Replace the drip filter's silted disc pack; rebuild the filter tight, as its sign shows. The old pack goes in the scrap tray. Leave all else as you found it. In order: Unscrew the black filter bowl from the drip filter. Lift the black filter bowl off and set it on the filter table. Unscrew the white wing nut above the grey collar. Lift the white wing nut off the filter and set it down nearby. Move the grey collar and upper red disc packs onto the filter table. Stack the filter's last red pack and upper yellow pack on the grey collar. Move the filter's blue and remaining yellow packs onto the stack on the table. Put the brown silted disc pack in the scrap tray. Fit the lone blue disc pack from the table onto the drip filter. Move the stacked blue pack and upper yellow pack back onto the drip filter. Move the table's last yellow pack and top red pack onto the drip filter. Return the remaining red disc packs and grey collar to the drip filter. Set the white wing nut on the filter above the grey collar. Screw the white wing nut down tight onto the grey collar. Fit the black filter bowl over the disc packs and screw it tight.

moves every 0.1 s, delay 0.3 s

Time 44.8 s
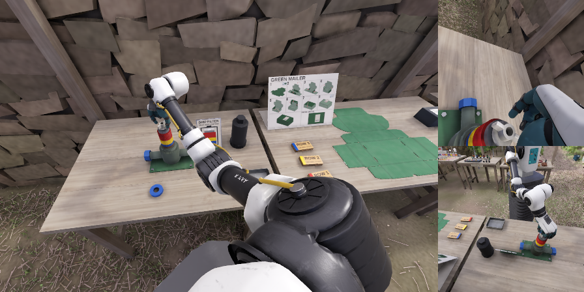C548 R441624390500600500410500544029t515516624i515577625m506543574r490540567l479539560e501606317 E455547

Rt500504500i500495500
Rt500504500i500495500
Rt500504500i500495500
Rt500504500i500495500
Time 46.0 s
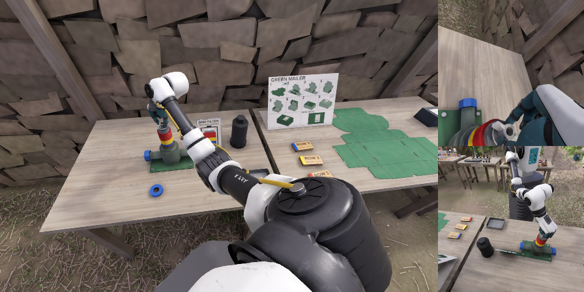C548 R441624390500600500410500544010t515528625i515563626m506543574r490540567l479539560e501606317 E455547

R501482499t500508499i501494499m500500497r500500497
R502475498500501500500t500507499i501495499m500500497r500500497l500500497
R508478496500504500500t500506499m500500497r500500497
R517489494500507500500m500500497r500501498l500501498
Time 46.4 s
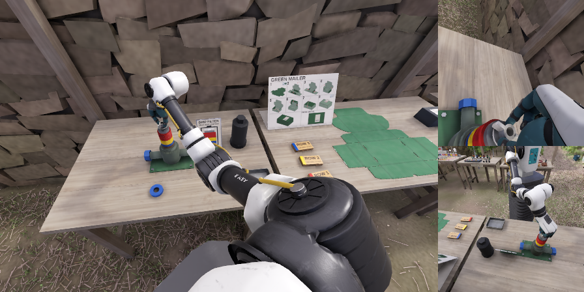C548 R441623390500600500410500544008t515529624i516561625m506543572r490540564l479539557e500605318 E455547

R528505493500512500500
R538517491500516500500
R543526491500519500500
R545531490500519500500
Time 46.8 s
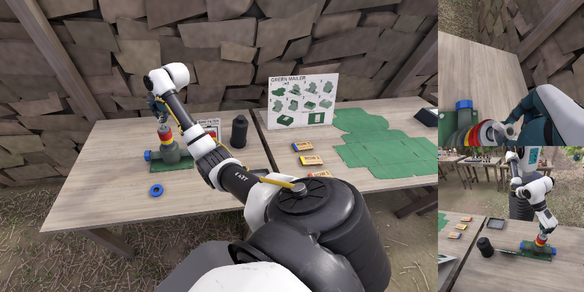C548 R445617389500600500413500549008t515529625i516562626m506544568r490540560l479539554e502605319 E455547

R542534490500518500500t501507498i501492498r500501499
R541538490500518500500t501506498i500494498
R539541491500517500500
R536543492500516500500
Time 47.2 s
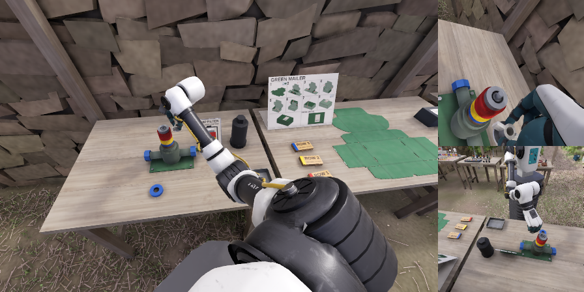C548 R460626386500600500426500568008t515529625i516562626m506544567r490541560l479540554e517616313 E455547

R534545492500515499500
R532548492500514499500
R531550493500514499500
R530549493500513500500
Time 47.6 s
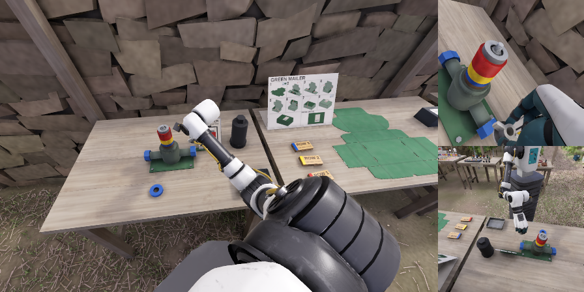C548 R475642383500600500444500583008t515529624i515561625m506544567r490542559l479540554e535624305 E455547

R527549494500512500500
R522547495501509500500
R513541496501506500500
R505531497
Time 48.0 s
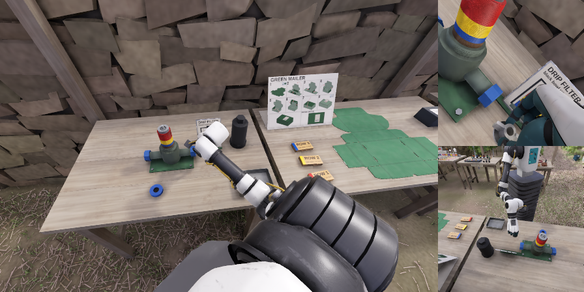C548 R488662381500600500461501592008t515529624i515561625m506544567r490542559l479540554e545627296 E455547

R501519499
hold
hold
R499498499
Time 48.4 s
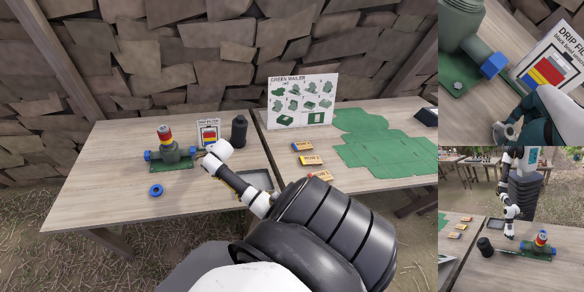C548 R494678380500600500469500595008t515529624i515561625m506544567r490542559l479540554e547629290 E455547

hold
hold
hold
R499498500
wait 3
Rt500503499i500497499
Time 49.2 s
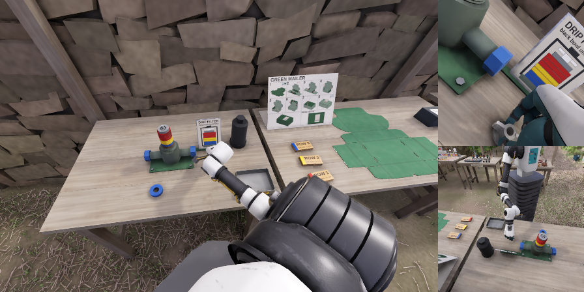C548 R494681380500600500469500595008t515529624i515561625m506544567r490542559l479540554e546630289 E455547

Rt500501500i500499500
Rt500498500i500502500
R500496500t500496500i500504500
R500486500t500490500i500512500m500500502r500500502l500500501
R498475500t500479500i500523500m500501503r500499504l500499502
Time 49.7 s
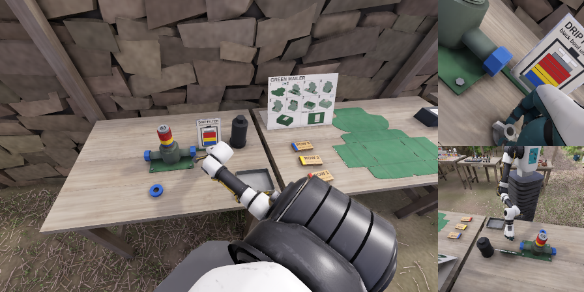C548 R494680380500600500469500595009t515528624i515562626m506544567r490542559l479540554e546630289 E455547

R494468501499500503500t500480500i500523500m500501504r500499505l501498503
R488467503497500506500m500500505r500499504l501499503
R481468507496500511500t500495500i500506500m500499504l500500502
R474469510495500515500i500501500m500499503r500500502
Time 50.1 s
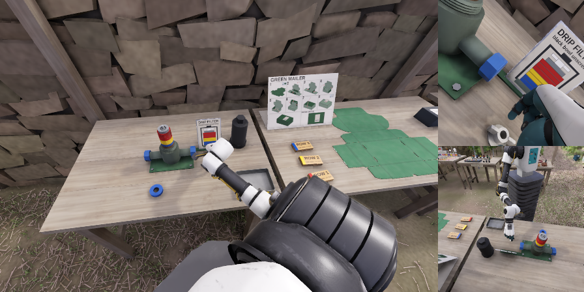C548 R493675380500600500469500595033t515514625i515579626m506544569r490541562l479539555e548629290 E455547

R471470512495500517500l500500501
R469471512494500518500l500500502
R468471512494500519500
R468471512494500519500
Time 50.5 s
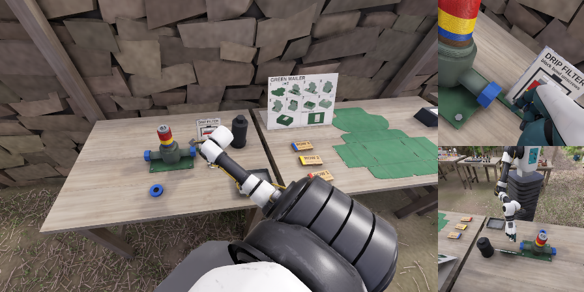C548 R485663383484599495469500595046t515505625i515589626m506543574r491540565l479539558e548626297 E455547

R468471513494500519500
R467471512494500519500
R467473511495501518500
R467475509495501517500
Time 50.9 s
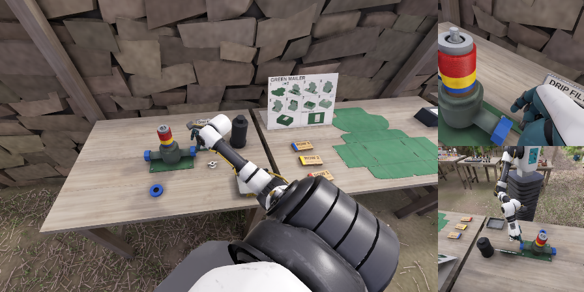C548 R472652388460591487469500595046t515505625i515589626m506543574r491540566l479539560e545623304 E455547

R466478506495500515500
R466481503496500512500
R468488498498500508500
R472493494
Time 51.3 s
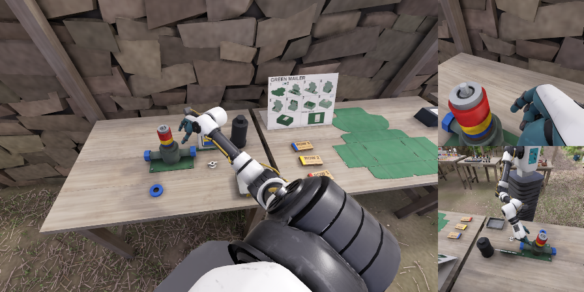C548 R458642392440578481470500595046t515505625i515589626m506543574r491540566l479539560e539620310 E455547

R479497493
R486497494
hold
R498498498
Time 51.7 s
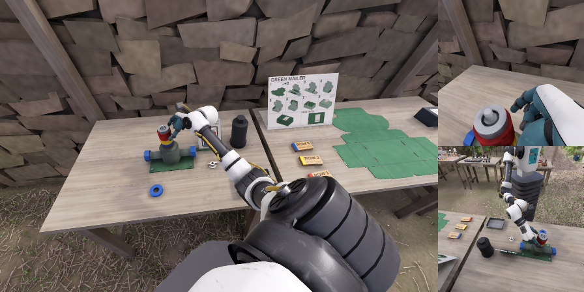C548 R446638391433571478469500595046t515505625i515589626m506543574r491540566l479539560e529620311 E455547

hold
hold
hold
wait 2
R500498498
